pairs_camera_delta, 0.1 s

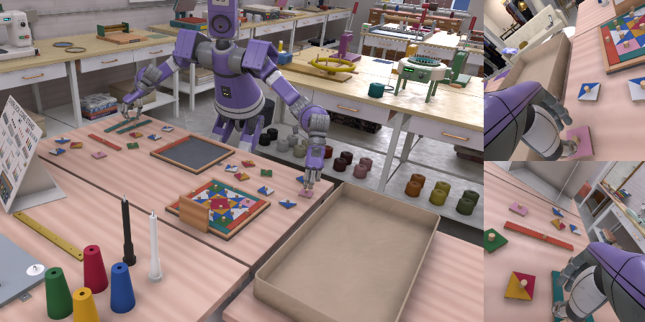R -504 -203 1848, -7 88 47, -87 17 -46, 23, tips 15 27 125, 24 66 125, 7 66 126, -10 41 66. L 241 80 1453, -6 89 46, 12 -45 88, 23, tips 15 -28 125, 24 -66 126, 6 -66 125, -10 -40 67. Base. Camera 777, 7 -88 -46

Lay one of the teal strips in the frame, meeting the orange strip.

R: position x=-42 y=-17 z=+27 rotation rx=-0.5 ry=+8.0 rz=+4.1 grip=+1 thumb thumb_x=+0 thumb_y=-1 thumb_z=+0 index index_x=+0 index_y=+1 index_z=+0 middle middle_x=+0 middle_y=+0 middle_z=+0 ring ring_x=+0 ring_y=+0 ring_z=-1 | L: position x=+0 y=+0 z=+0 rotation rx=+0.0 ry=+0.0 rz=-0.1 thumb thumb_x=+0 thumb_y=+0 thumb_z=+0 index index_x=+0 index_y=+0 index_z=+0 middle middle_x=+0 middle_y=+0 middle_z=+0 ring ring_x=+0 ring_y=+1 ring_z=-1 | base forward=+0 left=+0 turn_left=+0.0
